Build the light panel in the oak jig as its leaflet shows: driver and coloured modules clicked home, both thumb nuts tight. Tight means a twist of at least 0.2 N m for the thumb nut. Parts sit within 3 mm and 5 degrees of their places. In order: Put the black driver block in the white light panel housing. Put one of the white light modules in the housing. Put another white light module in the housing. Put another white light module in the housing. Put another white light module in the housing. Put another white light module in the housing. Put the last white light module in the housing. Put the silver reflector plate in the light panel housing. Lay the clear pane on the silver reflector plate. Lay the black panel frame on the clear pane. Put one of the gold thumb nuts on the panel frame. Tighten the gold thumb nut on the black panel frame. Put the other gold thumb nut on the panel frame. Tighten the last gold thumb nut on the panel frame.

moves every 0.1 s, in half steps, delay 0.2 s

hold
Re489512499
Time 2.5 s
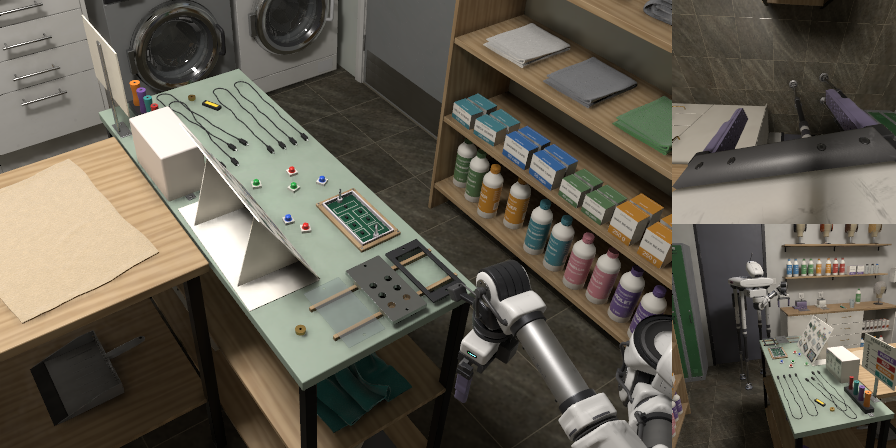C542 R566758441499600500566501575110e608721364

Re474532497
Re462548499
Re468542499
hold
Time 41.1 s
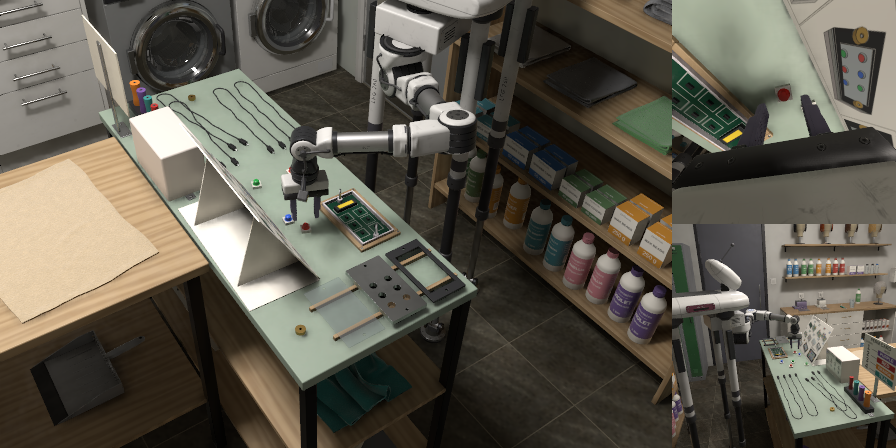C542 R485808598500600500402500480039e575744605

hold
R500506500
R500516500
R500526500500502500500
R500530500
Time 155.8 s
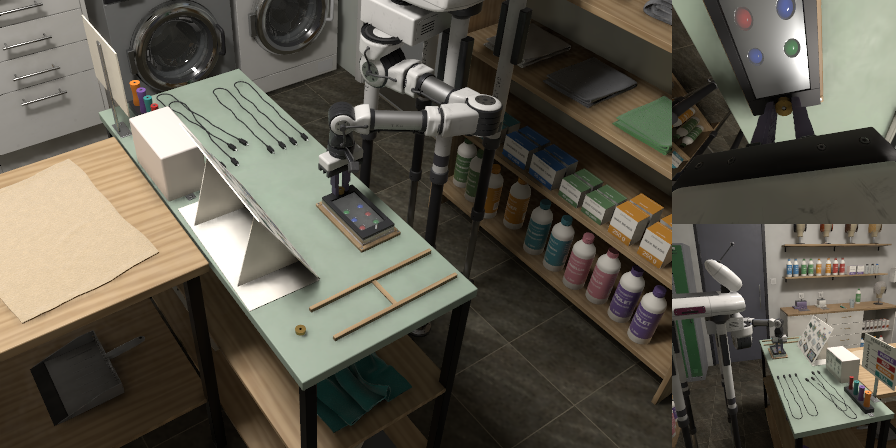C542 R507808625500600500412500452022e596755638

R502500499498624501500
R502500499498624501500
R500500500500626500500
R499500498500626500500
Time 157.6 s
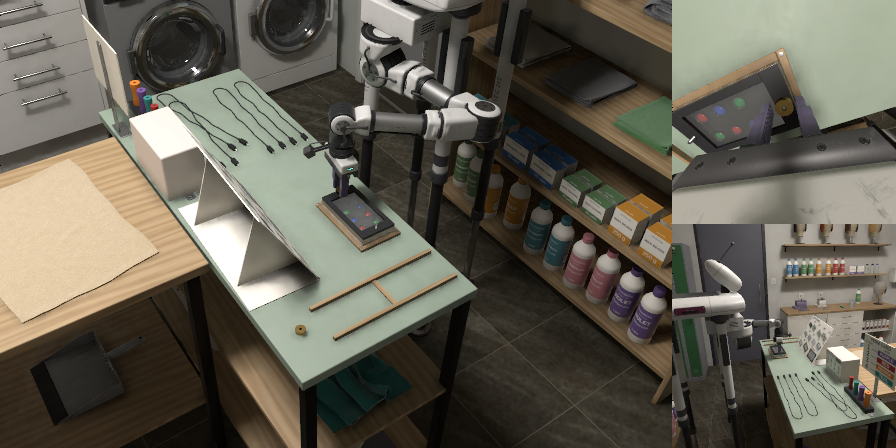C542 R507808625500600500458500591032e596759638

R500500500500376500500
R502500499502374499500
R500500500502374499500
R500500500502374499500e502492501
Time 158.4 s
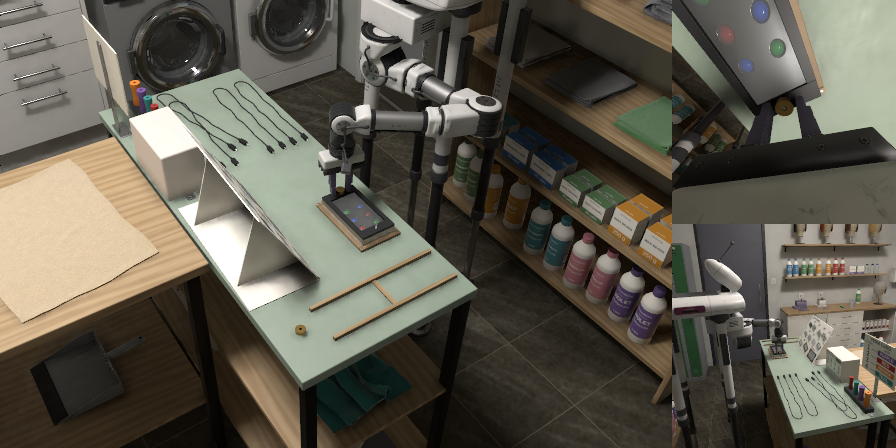C542 R507808625500600500411500455032e597755639

R500500500500374500500
R500500500502376499500
R500498500502376499500
R500500500500376500500
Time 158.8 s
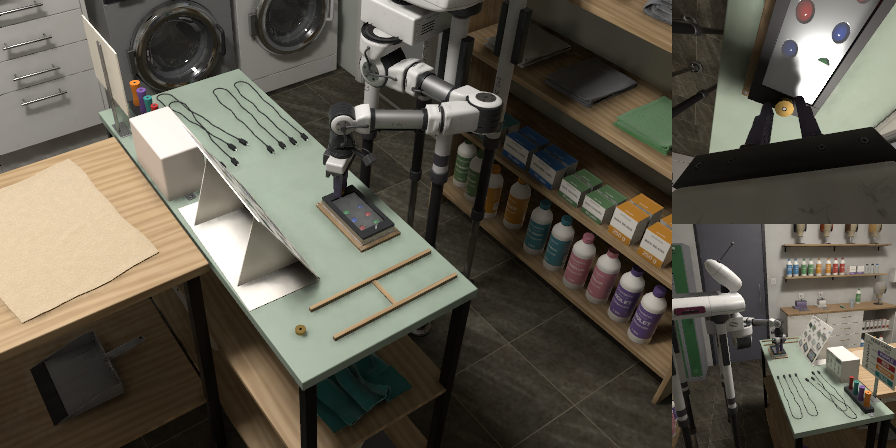C542 R507809625500600500477500403032e597753639

R500500500499374498500e498484501
R500500500500374500500
R500500500500376500500
R500500500500376500500e499484502
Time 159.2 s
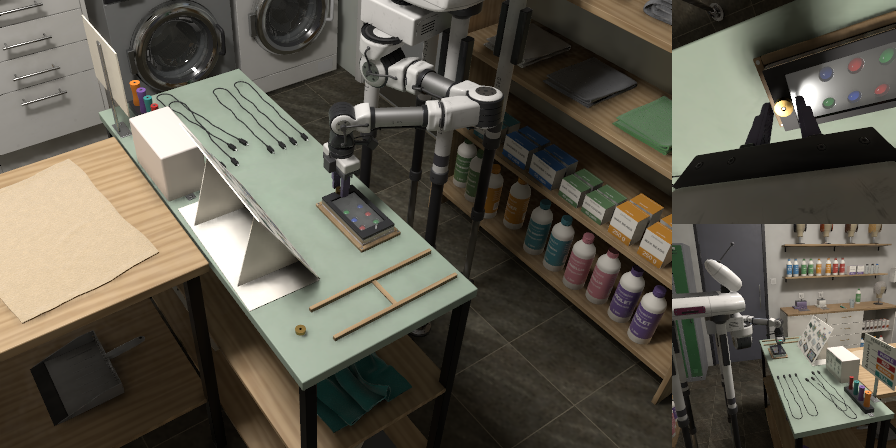C542 R507808625500600500560500420032e597749639

R500500500501376498500
R500500500502374499500
R500500500500374500500
R500500500500376500500e499480504
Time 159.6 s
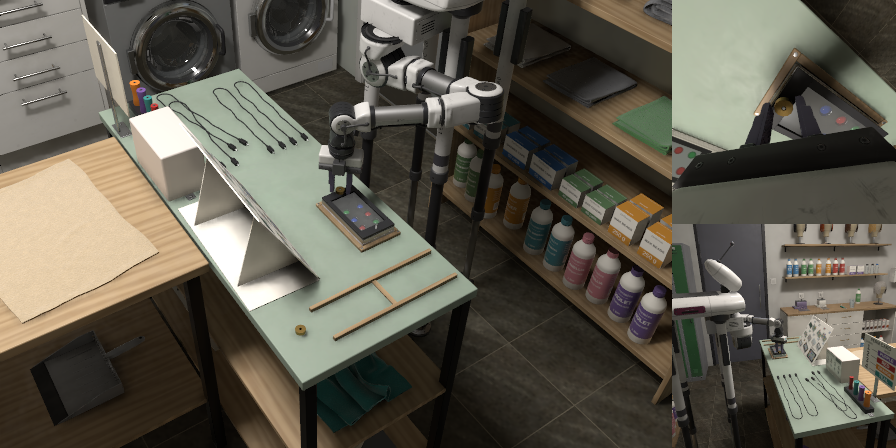C542 R507808625500600500600500494032e596745640

R500500500501384498500
R500500500501424498500
R500500500500468500500
hold
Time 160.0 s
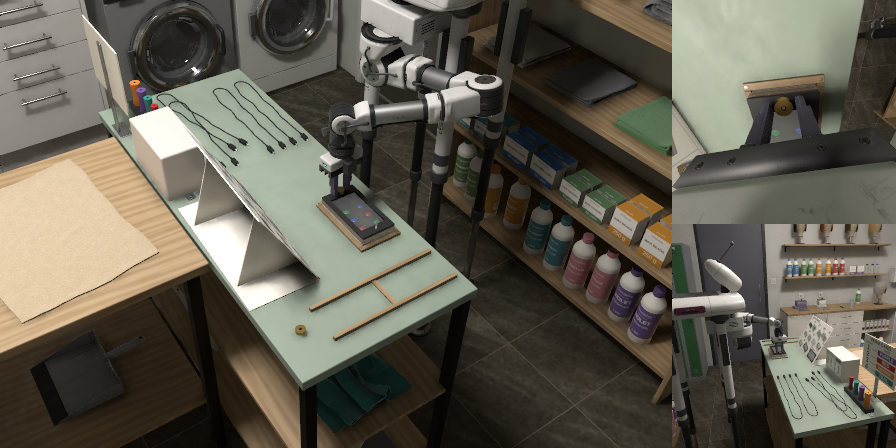C542 R507808625500600500570500571032e596741640

hold
hold
R500500500500500500468
hold
hold
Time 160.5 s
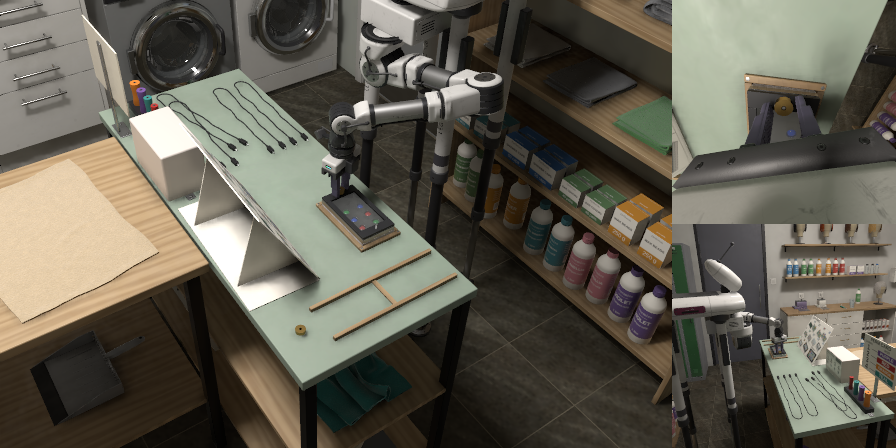C542 R507808625500600500559500581032e596740640

hold
hold
hold
R500500500500526500500
R500500500500570500500
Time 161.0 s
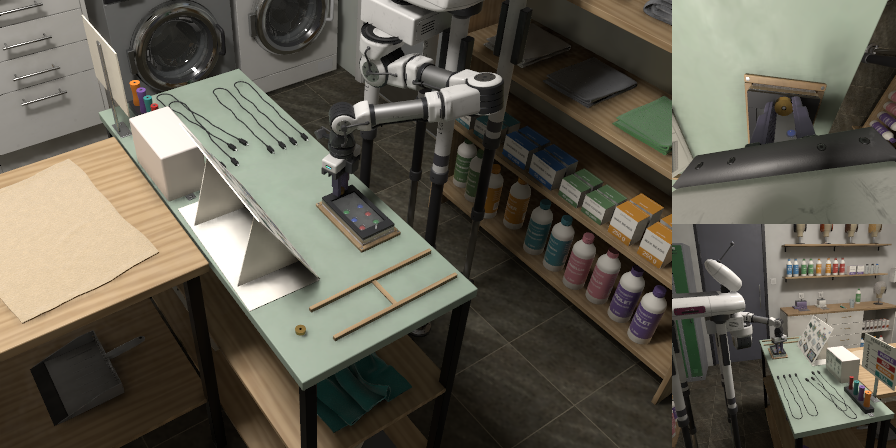C542 R507808625500600500559500581024e596740640

R500500500500606500500e503526495
R500500500500620500500
R500500500498622501500
R500500500499622502500
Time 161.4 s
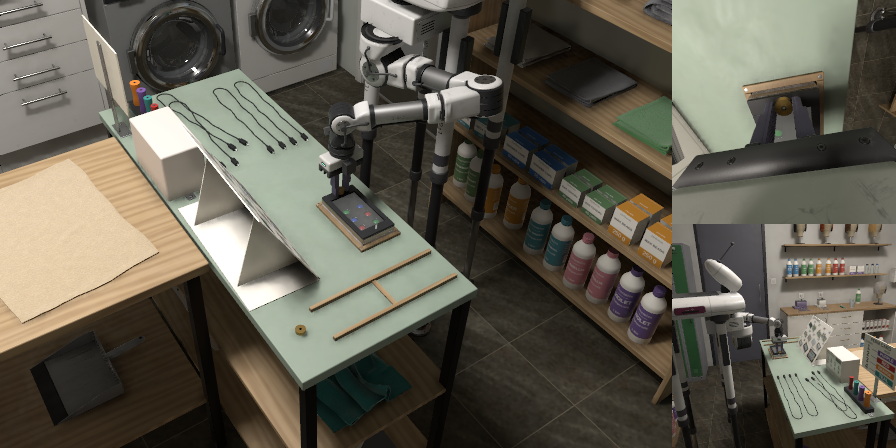C542 R507808625500600500586500550024e596742640

R500500500501622502500
R500500500501622502500
R500500500501622502500
R500500500501622502500
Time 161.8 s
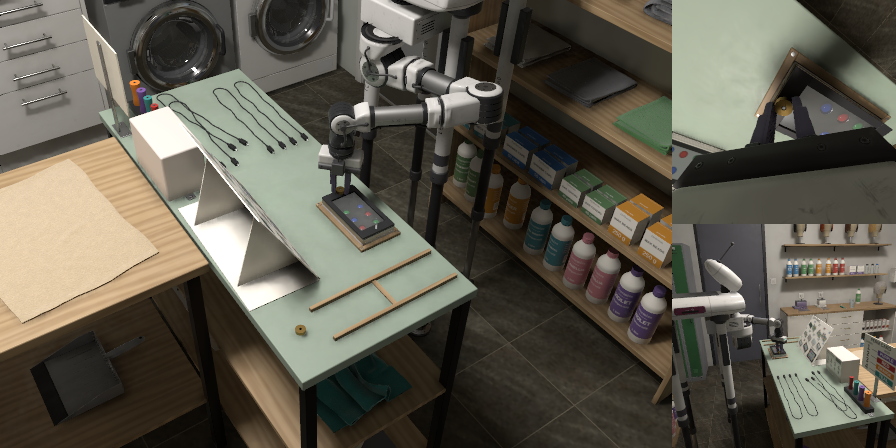C542 R507808625500600500595500468024e596746639

R500500500501622502500
R500500500501622502500
R499500498501622502500
R499500498500622500500e499520496
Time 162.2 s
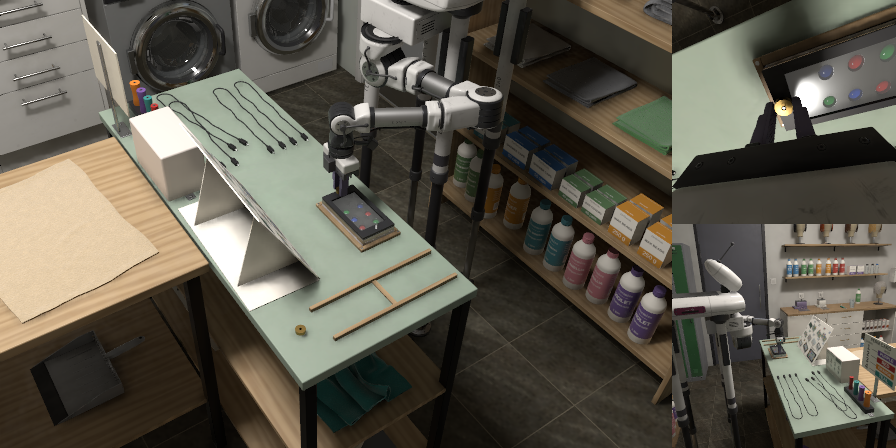C542 R507809625500600500538500408023e597750639

R501500498500620500500
R502500499498620501500
R502500499498622501500
R502500499500622500500
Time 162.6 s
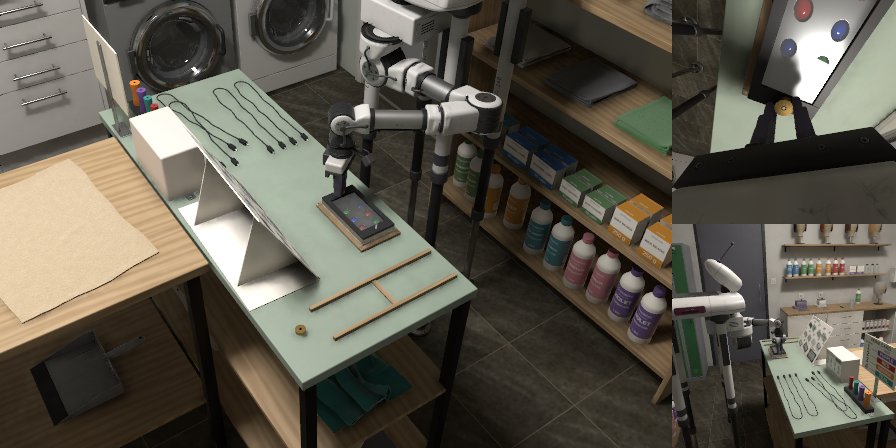C542 R507809625500600500456500410023e596753639

R501500498500622500500
R499500498501622502500
R499500498499622502500
R499500498499622502500
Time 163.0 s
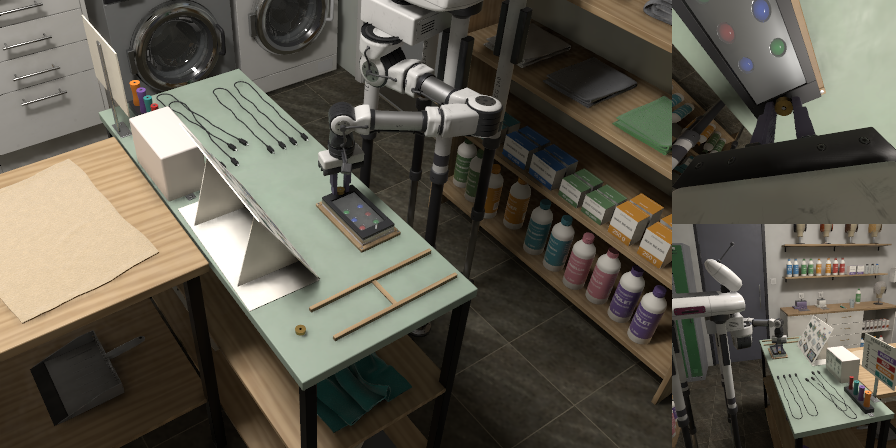C542 R507809625500600500403500474023e596755638

R501500498498608501500
R499500498498580501500
R499500498500554500500
R500500500500538500500e498510499
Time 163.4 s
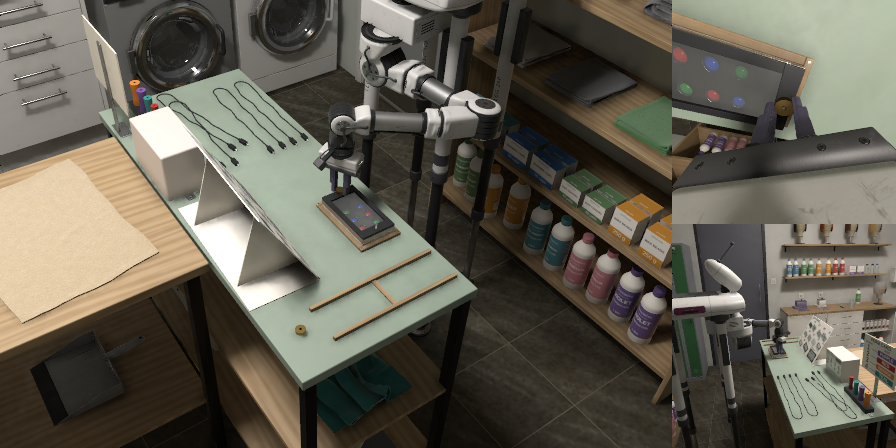C542 R507809625500600500415500552023e596757638

R502500499500524500500
hold
R502500499500504500500
hold
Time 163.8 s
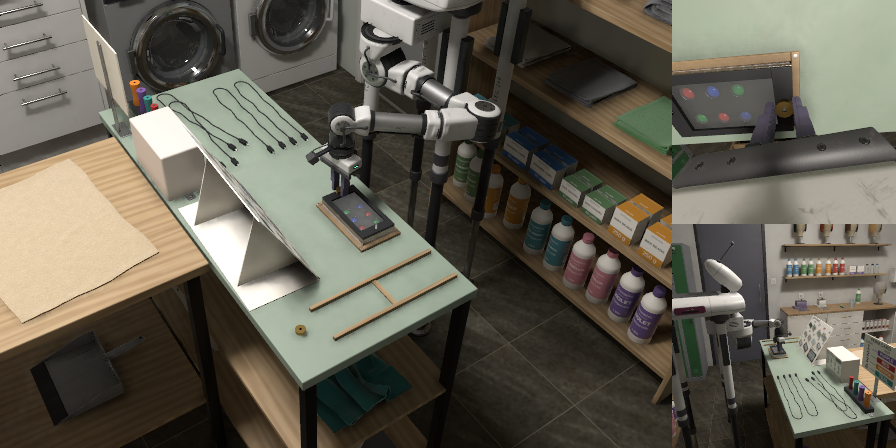C542 R507809625500600500434500575024e596759638

hold
R502500499500512500500
R502500499500526500500
R502500499500538500500
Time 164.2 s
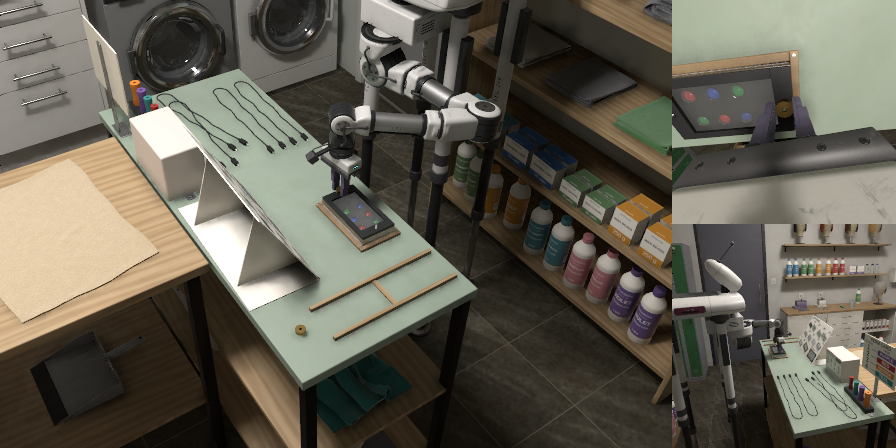C542 R507809625500600500435500576024e596759638

R502500499500542500500
R501500498500538500500
R501500498500528500500
R501500498498518501500
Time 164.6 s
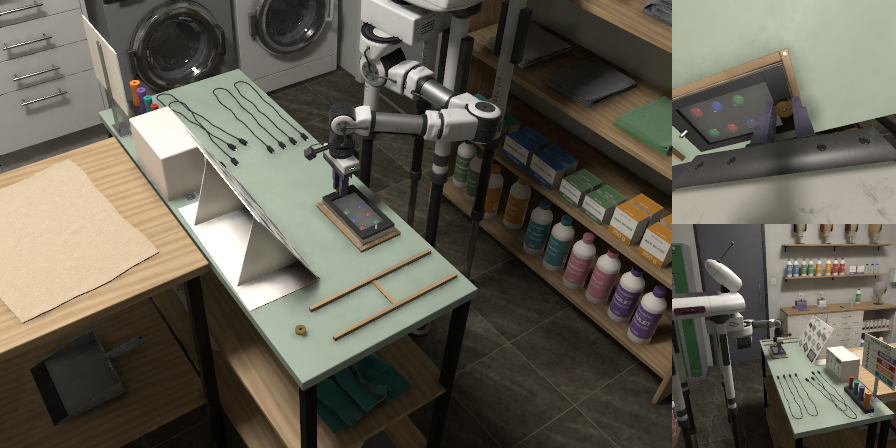C542 R507809625500600500455500589023e596760638

hold
hold
R500500500500500500500
hold
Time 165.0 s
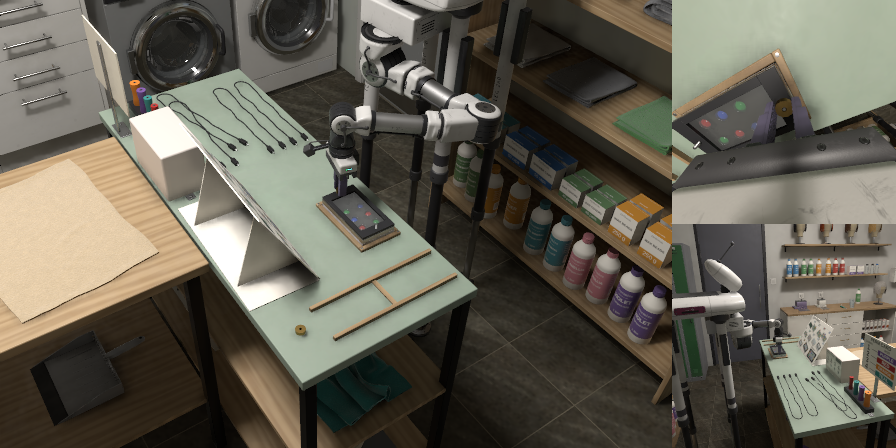C542 R507809625499600500467500594022e597760638

hold
hold
R500500500500500500518
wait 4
R501494498
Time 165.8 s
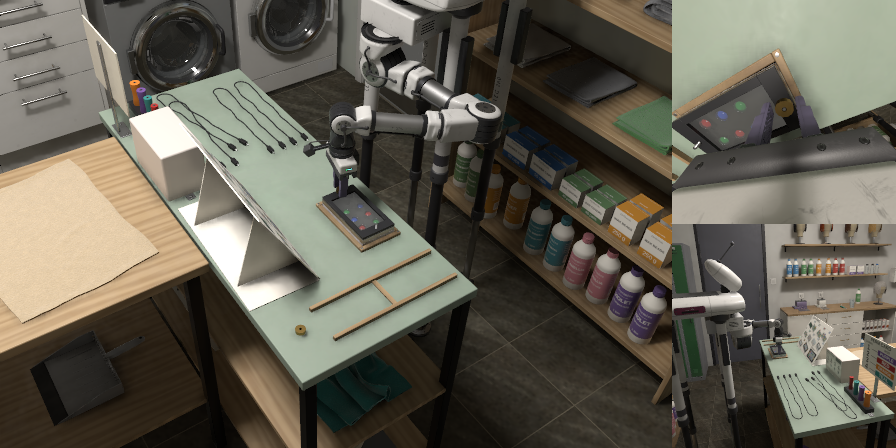C542 R507809625499600500467500594039e597760638

R501484498499500498500
R494476495
R484470494500498500500
R458474483500480500500
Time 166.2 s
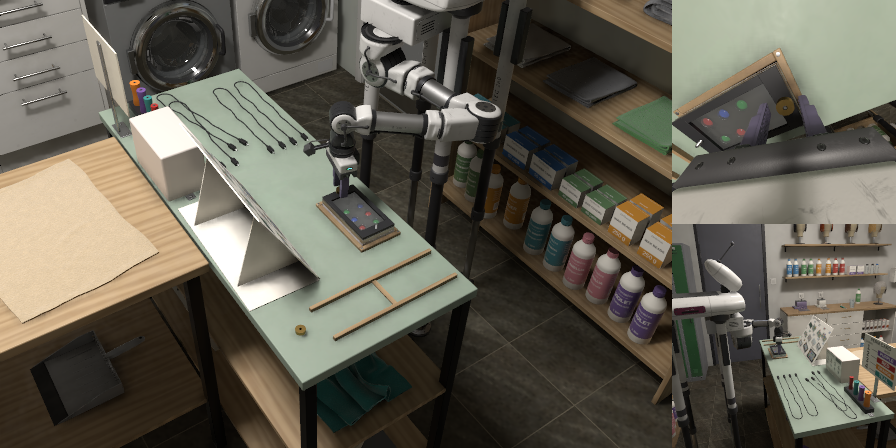C542 R507807625500600500467500594040e596759638

R430482473500458500500
R406488465500438500500
R400490463500428500500
R402490464500424500500
